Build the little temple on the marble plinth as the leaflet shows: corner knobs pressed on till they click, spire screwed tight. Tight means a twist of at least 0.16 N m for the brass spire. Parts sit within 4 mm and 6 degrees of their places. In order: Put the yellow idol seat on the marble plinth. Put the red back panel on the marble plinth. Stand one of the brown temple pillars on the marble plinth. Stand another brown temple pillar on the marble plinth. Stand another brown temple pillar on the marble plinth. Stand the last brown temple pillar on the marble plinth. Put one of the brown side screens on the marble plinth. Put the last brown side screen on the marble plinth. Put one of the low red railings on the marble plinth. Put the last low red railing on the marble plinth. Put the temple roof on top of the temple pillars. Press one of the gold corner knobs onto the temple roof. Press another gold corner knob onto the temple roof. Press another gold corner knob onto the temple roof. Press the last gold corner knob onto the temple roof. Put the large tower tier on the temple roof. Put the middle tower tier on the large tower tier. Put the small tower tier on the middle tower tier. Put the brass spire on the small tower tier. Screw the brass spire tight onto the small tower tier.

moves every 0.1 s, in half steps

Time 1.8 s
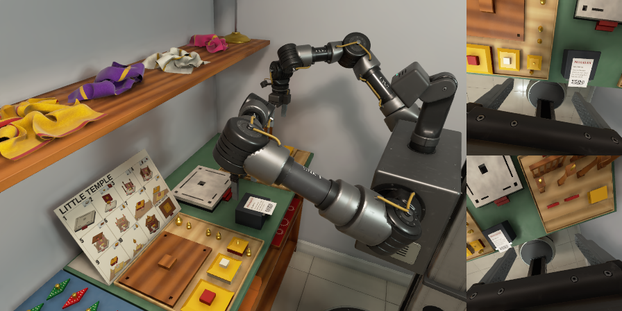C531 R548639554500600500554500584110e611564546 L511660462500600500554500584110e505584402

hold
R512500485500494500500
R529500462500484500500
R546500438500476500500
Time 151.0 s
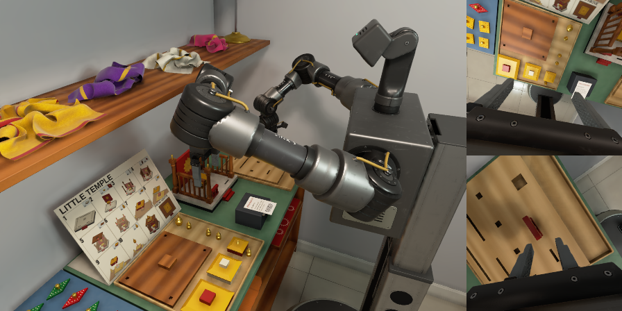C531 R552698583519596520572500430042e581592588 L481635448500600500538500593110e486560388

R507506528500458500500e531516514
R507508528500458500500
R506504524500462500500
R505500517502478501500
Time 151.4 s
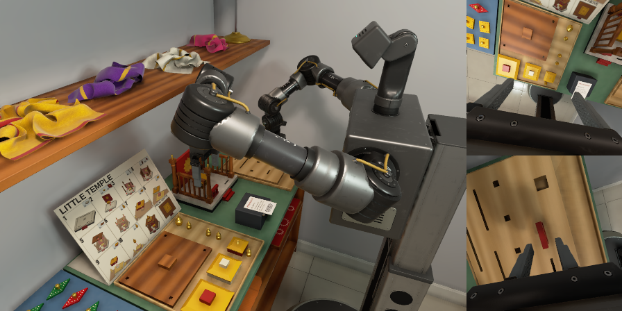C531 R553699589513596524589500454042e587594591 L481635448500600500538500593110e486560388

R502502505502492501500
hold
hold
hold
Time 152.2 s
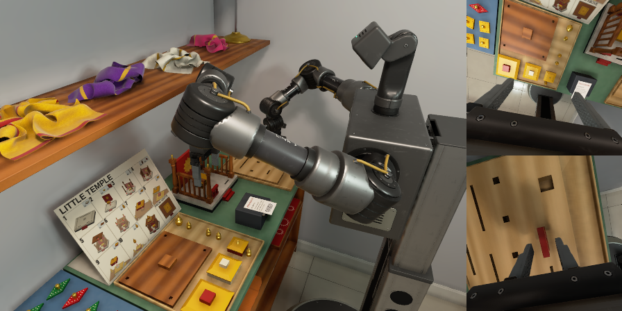C531 R554705591512596524590500457042e589600592 L481635448500600500538500593110e486560388

R506528507e508524503
R501508503
hold
R501500498500500500460
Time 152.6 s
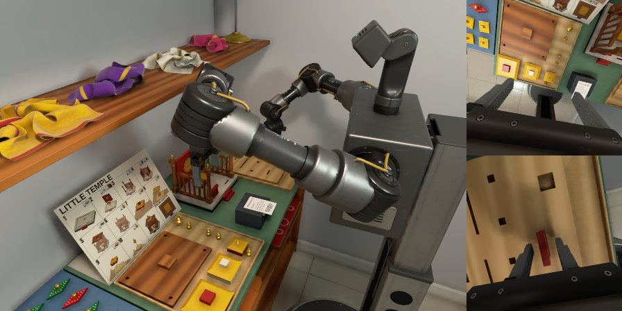C531 R555709592512596524590500457042e590603592 L481635448500600500538500593110e486560388

R501500498500500500460
R500500500500500500464
hold
hold
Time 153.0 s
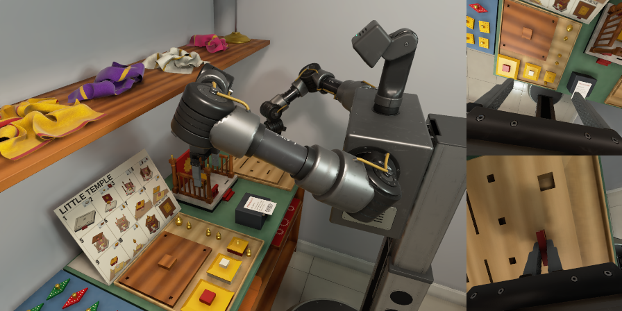C531 R555709592512596524590500457011e590603592 L481635448500600500538500593110e486560388

hold
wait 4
R500476500
R499456497
R493454489
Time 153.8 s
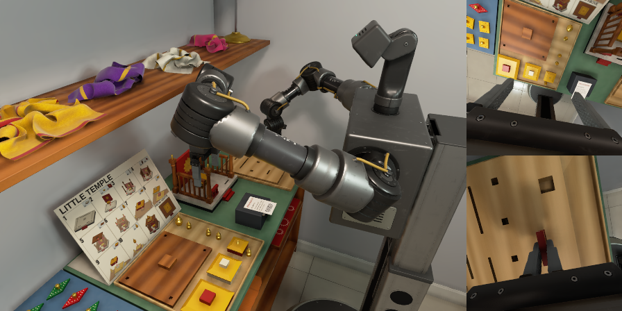C531 R554705592512596524590500457011e591601592 L481635448500600500538500593110e486560388

R486466475
R469474450
R454480428
R446486416
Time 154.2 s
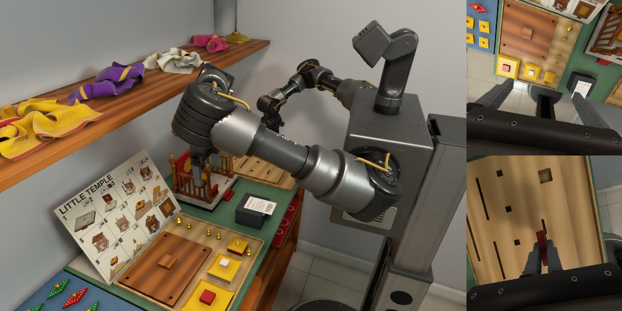C531 R549699583512596525590500457011e584598590 L481635448500600500538500593110e486560388

R442490410e413496457
R440492408e408480449
R440490409e407476440
R433490416e413486436
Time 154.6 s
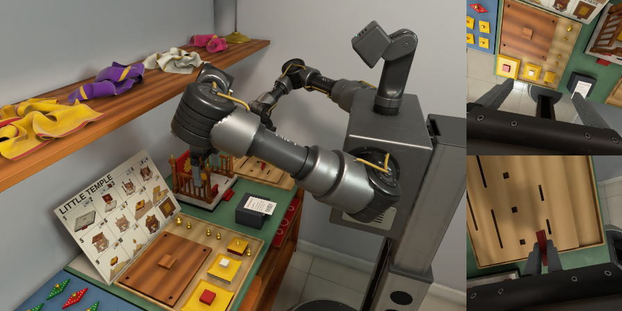C531 R538697567512596525590500457011e565595579 L481635448500600500538500593110e486560388

R428494422e420496434
R420496428e425498432
R415496436e425486421
R409500445e433490422
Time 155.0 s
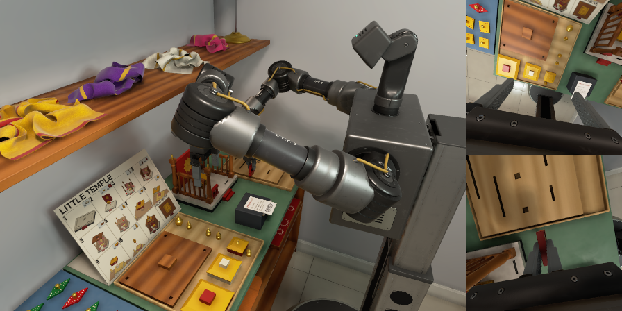C531 R521696549513596525590499457011e549594564 L481635448500600500538500593110e486560388

R404500454e438504420
R403510473e447518425
R406518495
R422522514
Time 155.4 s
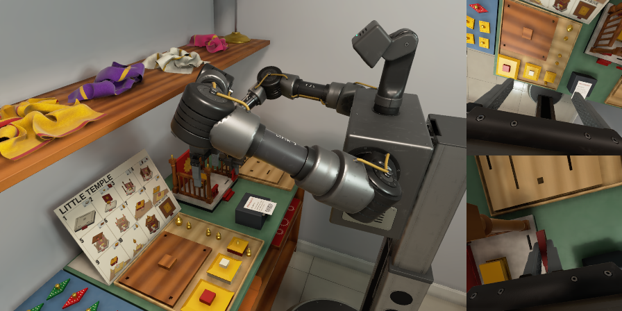C531 R503697543513596524590499457011e537597548 L481635448500600500538500593110e486560388

R440522525501498503500
R467512520
Re498514499
hold
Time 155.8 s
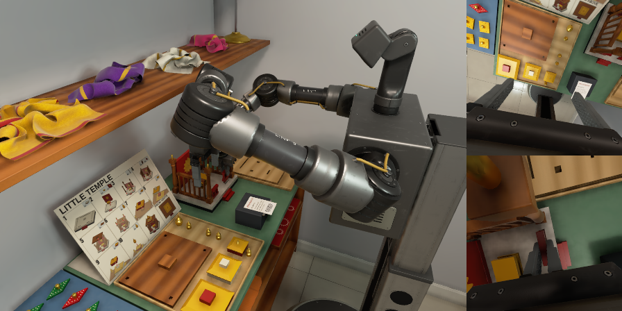C531 R493700546512596525590500457011e534601543 L481635448500600500538500593110e486560388

R501500503
hold
R500500500
R503502503
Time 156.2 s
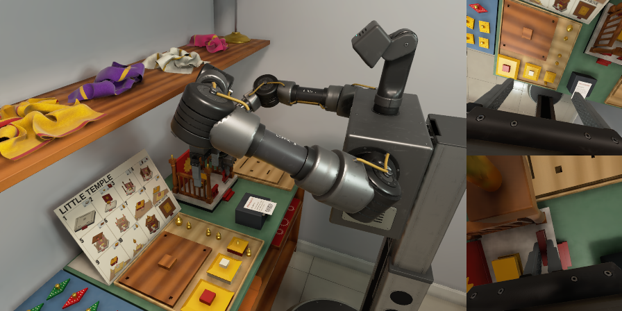C531 R493700546512596525591500458011e535602543 L481635448500600500538500593110e486560388

R507506509
R508510512
R506510507
R501510503
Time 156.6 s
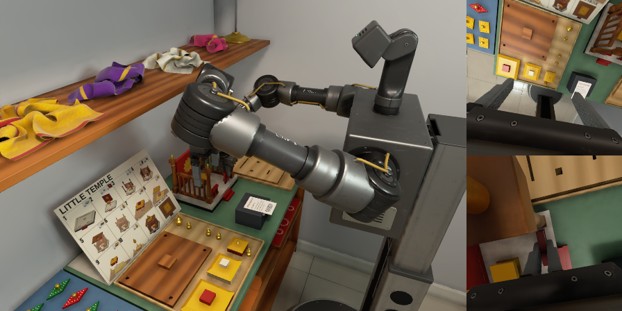C531 R494702548511596525591500458011e535603544 L481635448500600500538500593110e486560388

R500512500
R501516498
R500524500
R499524502
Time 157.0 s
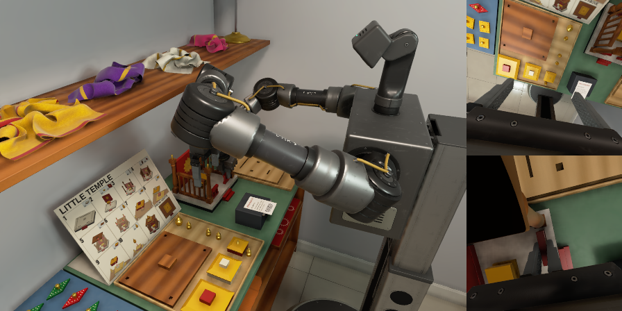C531 R494706548512596525591500458011e535605544 L481635448500600500538500593110e486560388

hold
R500504500499500502500
hold
hold
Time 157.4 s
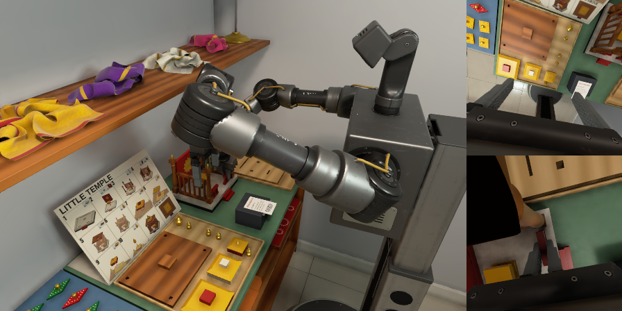C531 R494707548511596525591501457011e535606544 L481635448500600500538500593110e486560388

R500504500498500499523
hold
hold
hold
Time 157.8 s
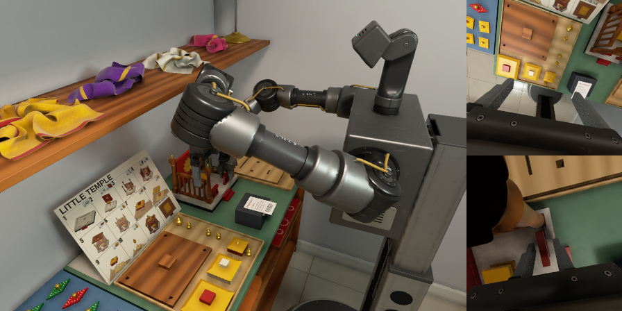C531 R494707548511596524591500457034e535606543 L481635448500600500538500593110e486560388

hold
hold
hold
hold
R498472493
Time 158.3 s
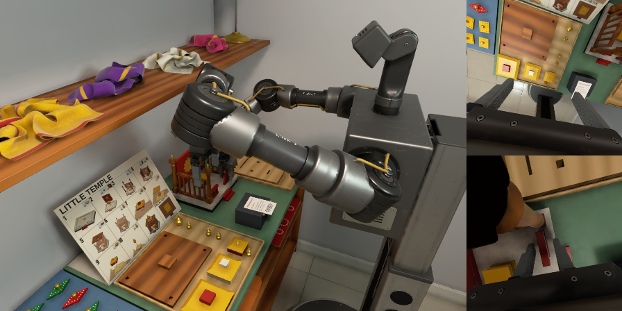C531 R494707548511596524591500457034e535606544 L481635448500600500538500593110e486560388

R496448488
R499442485
R510454485500498500500
R536472488500492500500
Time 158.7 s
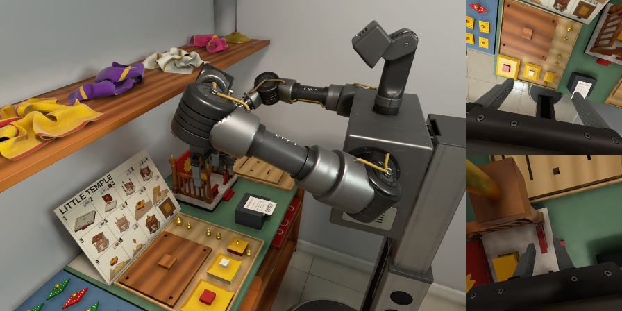C531 R494697545511596524591500458034e536599545 L481635448500600500538500593110e486560388

R565492490500484500500
R591510495500476500500
R603524500500470500500
R605534505499468497500
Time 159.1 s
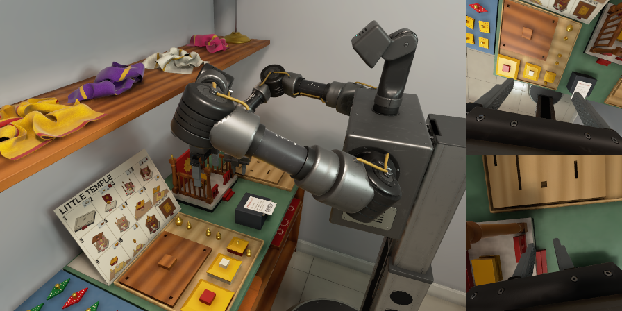C531 R511698544506596526596501473034e543596558 L481635448500600500538500593110e486560388

R601540510499468497500
R588538511500470500500
R569530509500474500500
R541516504
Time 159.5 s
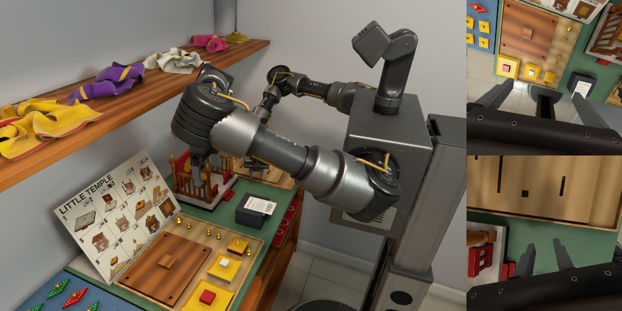C531 R527705546501596527600501492034e551599567 L481635448500600500538500593110e486560388

hold
hold
hold
hold
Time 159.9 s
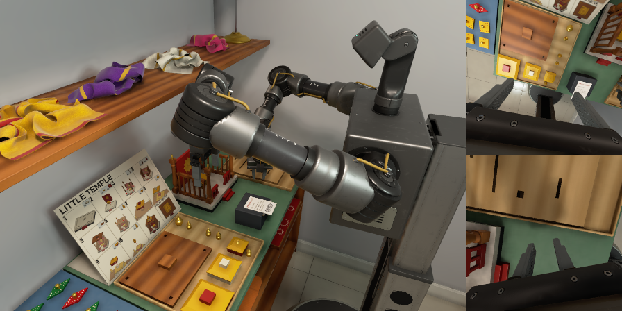C531 R531706546501596527600501496034e552600568 L481635448500600500538500593110e486560388

L502500501
Re498494499 L502504501e500506500
Re500496500 L500512500e500512500
R500498500500498500500e502500501 L498518499e500520500
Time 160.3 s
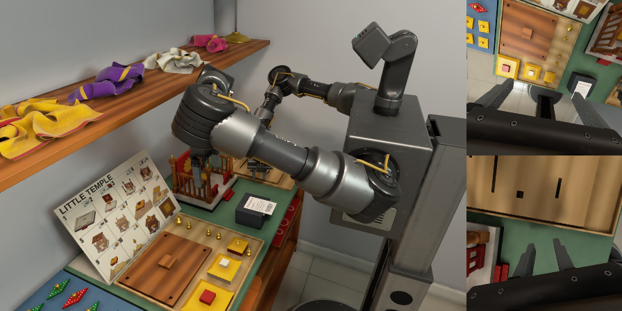C531 R531706546501596527600500496034e552600568 L481637448500600500538500593110e486561388

Re505502504 L498522499e500524500
Re505504504 L500528500e500528500
Re506506502 L502532501e500532500
Re508508503 L503536499e500538500
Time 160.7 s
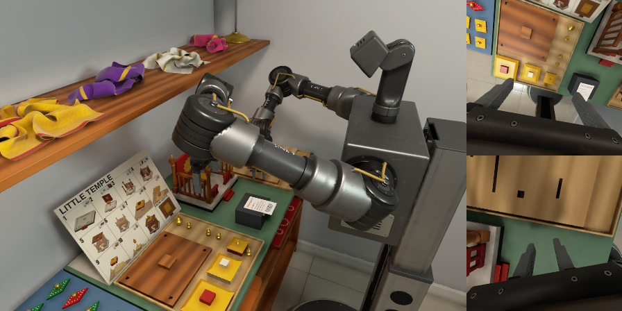C531 R531706546500596527600501496034e553600568 L481642448500600500538500593110e486567388

Re508510503 L501540498e500540500
Re508508503 L500542500e500542500
Re508508501 L500544500e500544500
Re510510502 L500546500e500546500
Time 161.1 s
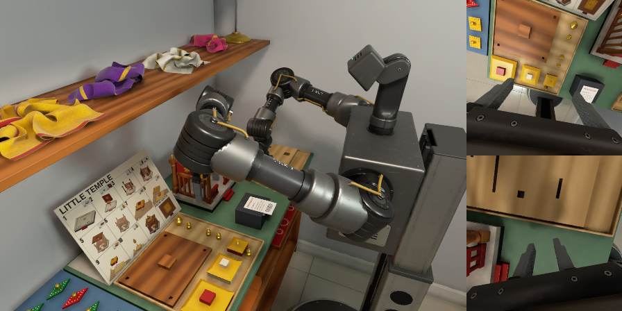C531 R531706546500596527600501496034e554602569 L481650448500600500538500593110e486576388

Re510510502 L500546500e500544500
Re510510502 L500542500e500542500
Re511510500 L500540500e500542500
Re511510500 L500538500e502542501
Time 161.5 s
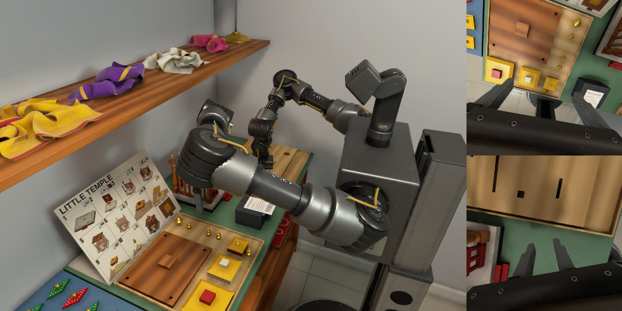C531 R531706546500596527600501496034e556604569 L481660448500600500538500593110e486585388

Re511510500 L500536500e502538501
Re509508499 L500530500e500530500
Re506508500 L501526498e500526500
R500502500e504508500 L501520498e500520500
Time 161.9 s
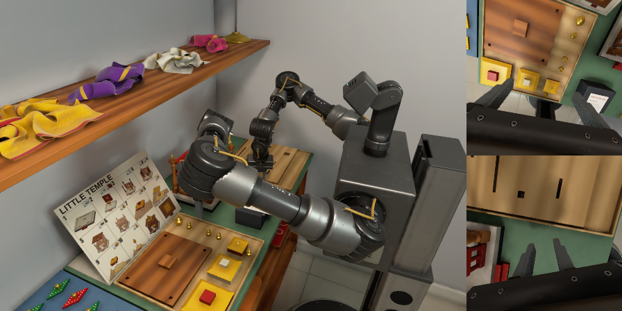C531 R531706546500596527600501496034e559606569 L481666448500600500538500593110e486591388

Re503506499 L500516500e500516500
L500508500
hold
hold
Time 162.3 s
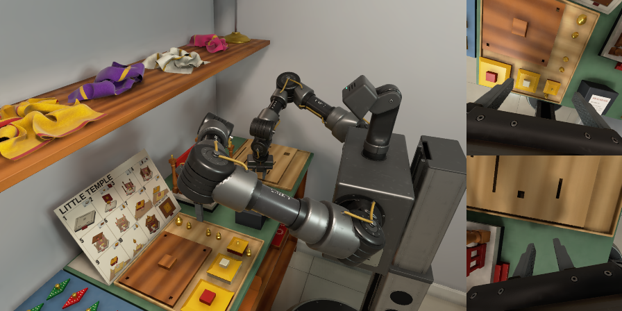C531 R531706546501596527600500496034e559607569 L481669448500600500538500593110e486593388

B500500497
B500500486
B500500470
R503502503 L502500505 B500500454
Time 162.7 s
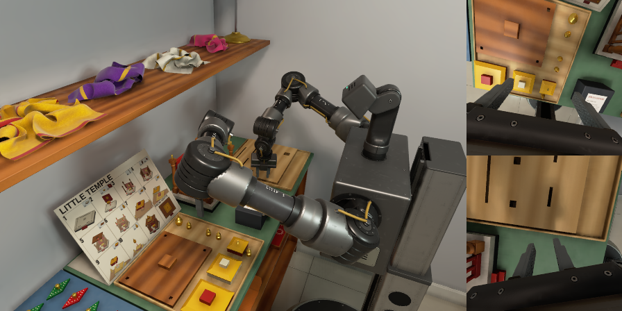C531 R537706551502596527600500490034e565607571 L482669456500600500543500590110e484593393

B500500443
B500500436
R502500501500502500500 L502500501 B500500433
B500500436
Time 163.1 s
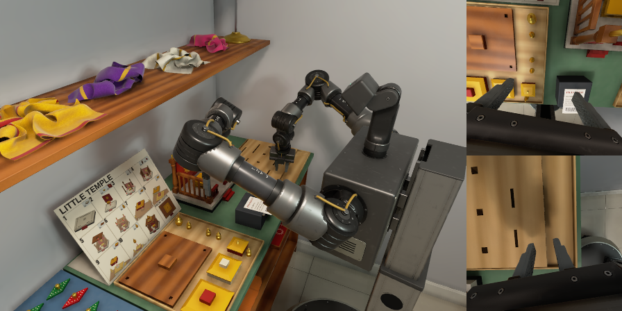C531 R562706564508596526595500470034e592607578 L489669482500600500560500580110e479593419

R501498498500500500500 B500500443
B500500454
B500500467
R498500499 L499500497 B500500484
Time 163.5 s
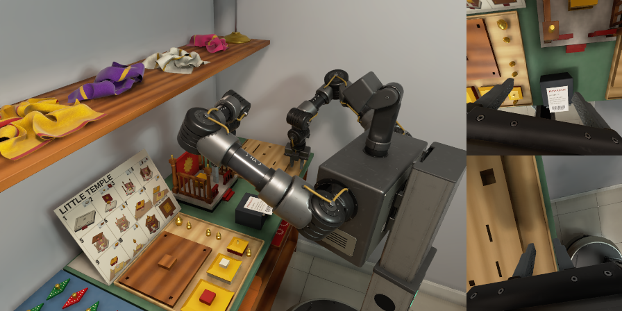C531 R579706569511596524591500459034e613607579 L496669497500600500570500572110e478593438

R494500498 L496500494
hold
hold
hold
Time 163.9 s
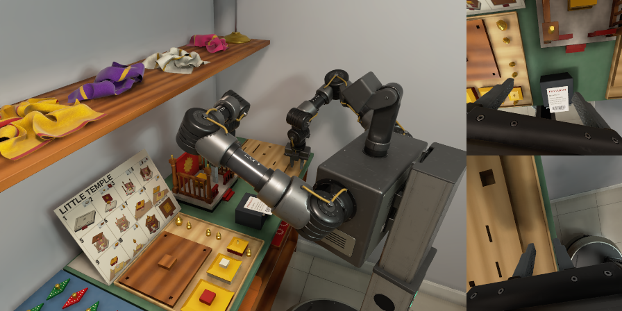C531 R578706569511596524591500458034e614607579 L495669496500600500570500571110e478593439

hold
R486478491504488500500e478466479 L492506486498516499500e500488487
R470456478508476496500e459442461 L484514473495530496500e503474475
R460440470512470496500e453436453 L480516463496538494500e506466472
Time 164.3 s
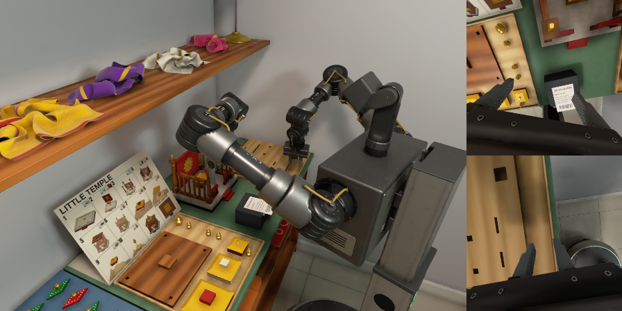C531 R575701566509595529595500468034e609601576 L494671493501600498579500561110e478591437

R457438467512466496500e454434445 L480516461495540496500e507468475
R458438470512464496500e457426437 L481514465495540496500e503480480
R459438472511466498500e465432438 L482514468492538497500
R455436471513466499500e475444446 L478516466492538497500
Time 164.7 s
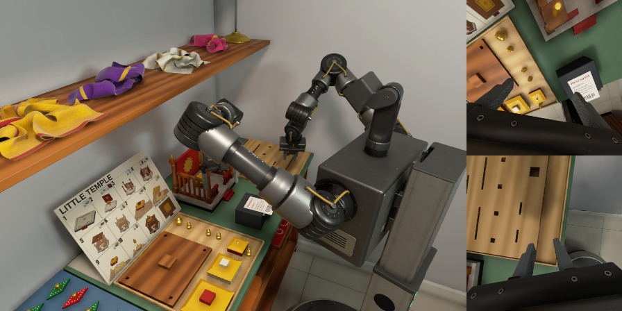C531 R566688560502592539600500493034e601587564 L490674486503600493593500537110e478587432

R454436468513466499500e480452450 L479516465492538497500
R454436468513464500500e487446444 L479516465492538497500
R454436468512464502500e493434433 L481516465492540499500
R456436469514466503500e498440437 L481516465494540500500
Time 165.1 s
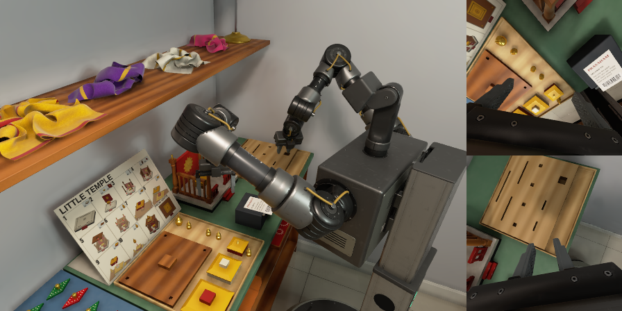C531 R556674553491588547598500518034e598575552 L485677479501599487600500509110e477587430

R456436469514466503500e502452448 L479516465493538502462
R452436467514464503500 L476516466493538502500
R452436467511464504500 L478516466491538501500
R454436468511466506500 L478516466493538502500
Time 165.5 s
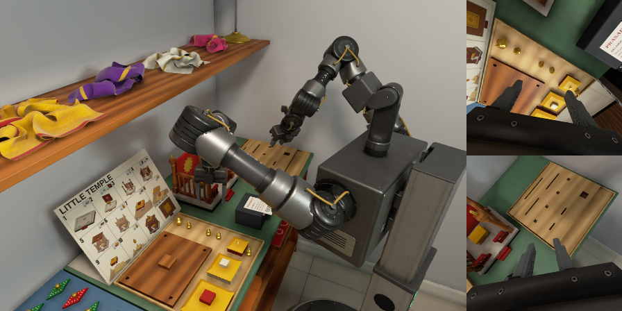C531 R546661547476583550591500543034e599566542 L481681471497598482598500481073e476587428

R452436467512466507500 L478516466493538502500
R453436466512466507500 L478516466493538502500
R451436465510464508500 L476516468492538504500
R451434465510464508500e529474485 L476516468494540504500
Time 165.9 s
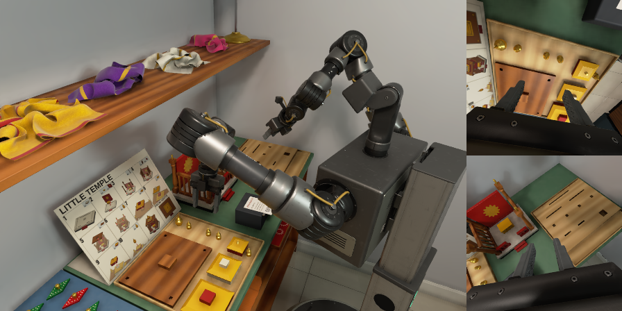C531 R536648539460577549577500564034e603561537 L476684464490597479589500455072e475588426

R455436466509466510500e526478486 L478514468494540504500
R459442468509468510500e524484492 L478514466494538504500
R464450472507472509500 L478516466494538504500
R478470483 L478516468493538506500e497500486
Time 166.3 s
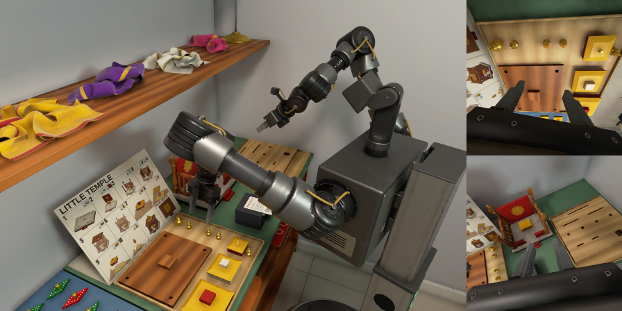C531 R528636533445572543562500578034e608557535 L471688458481596479573500432072e474589422

R491488495501494503500 L477516470493540506500e495498483
R500500500 L477516470495540507500e493502478
L476516468495538507500
L476516468495538507500
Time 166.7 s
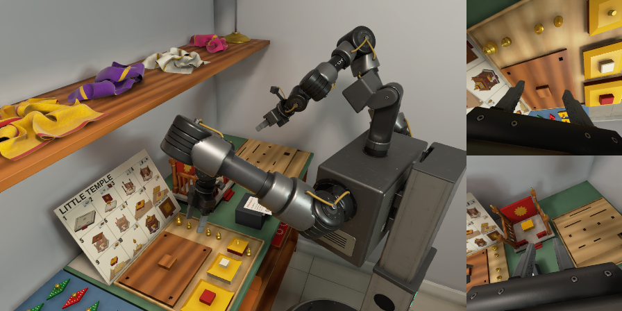C531 R528636533445571543561500579034e609557535 L467691452472594482554500416072e472589418

L477516470498538506500
L477516470498540506500
L477514470497538508500
L477514470497538508500
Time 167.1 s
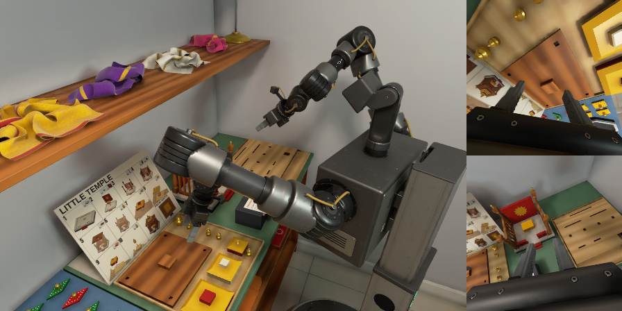C531 R528636533445571543561500579034e609557536 L461694445463592490525500403072e470592409

L479516471499538508500
L479516471499538508500
L479516471500538506500e485542426
L478516473500540506500e486548412
